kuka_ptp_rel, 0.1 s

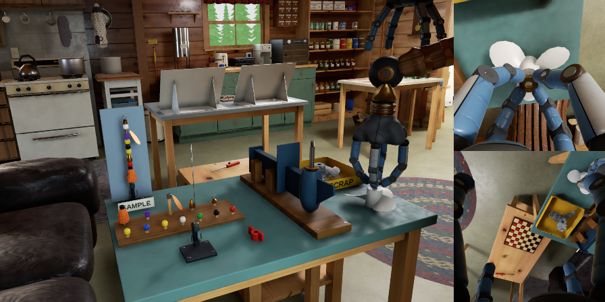R joints 14 89 -79 83 88 -101 -21, 717 52 423, 0 0 -100, 0 100 0, 195, tips 0 -110 179, 109 0 179, 0 109 179, -109 0 179. L joints -63 79 122 120 -63 -70 82, 504 199 77, 0 0 -100, 84 -54 -1, 23, tips 0 21 178, 22 -1 179, 0 -22 178, -21 -1 179. Torso joints 415. Camera -388 605 439, 96 0 -29, -2 -100 -3

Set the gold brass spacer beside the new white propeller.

L: PTP_REL {A1 0.02, A2 -0.26, A3 0.26, A4 -0.32, A5 0.28, A6 0.19, A7 0.09}
L: GRIP(8.5)
